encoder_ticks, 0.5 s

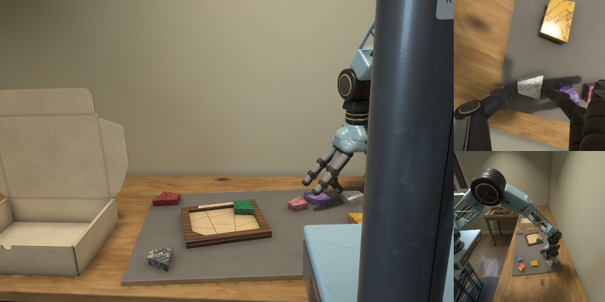R joints 14 51 21 94 -25 40 -85, 775 10 62, 0 0 -100, -26 97 0, 62, tips 0 -44 176, 30 122 159, 0 42 178, -30 124 157. Torso joints 565. Base. Camera -297 301 544, 94 4 -33, 3 -100 -5
2206,2627,2286,3119,1761,2501,1079,62,0,-44,176,30,122,159,0,42,178,-30,124,157,565,0,0,2048

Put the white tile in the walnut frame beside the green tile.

2200,2649,2277,3115,1753,2483,1085,60,0,-43,176,30,125,156,0,41,178,-30,124,157,565,0,0,2048
